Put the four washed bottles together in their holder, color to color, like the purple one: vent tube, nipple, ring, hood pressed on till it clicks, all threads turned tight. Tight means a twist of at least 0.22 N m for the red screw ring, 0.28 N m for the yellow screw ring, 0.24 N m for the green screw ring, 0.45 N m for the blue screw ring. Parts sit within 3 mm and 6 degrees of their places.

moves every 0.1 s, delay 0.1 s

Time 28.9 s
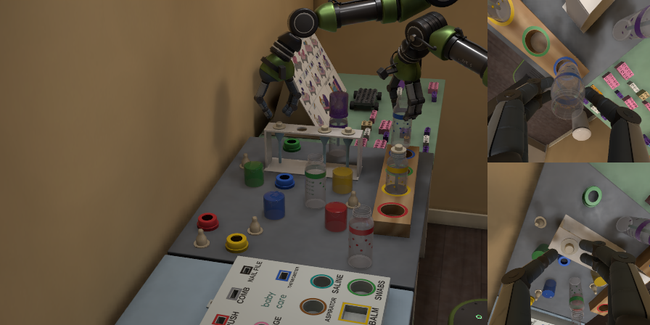C526 R512659656500600500595500532032t500475645i512524647m488524646e613583666 L592660651500600499461500592042t500530645i512470647m488471647e650616566

L502504500501500500500
L501501500
hold
hold
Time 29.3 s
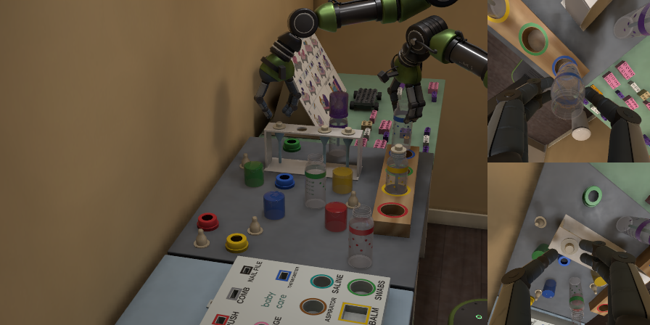C526 R512659656500600500595500532032t500475645i512524647m488524646e613583666 L592662651500600500461500592042t500530645i512470647m488471647e651616566

hold
hold
hold
R501499499 L501499499
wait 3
R503502497 L501503496499500500500
R504506495 L502507493499500499500
R504514495 L502517492
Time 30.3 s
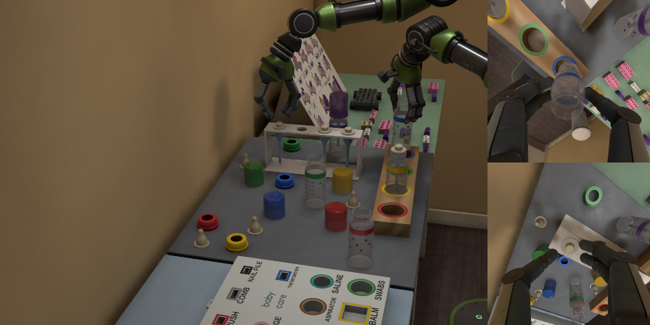C526 R512659655500600500595500532032t500475645i512524647m488524646e613583666 L592662650500600500461500592042t500530645i512470647m488471647e651616565

R503518496 L502525494
R502515498 L501527497
L501523499
L501514500
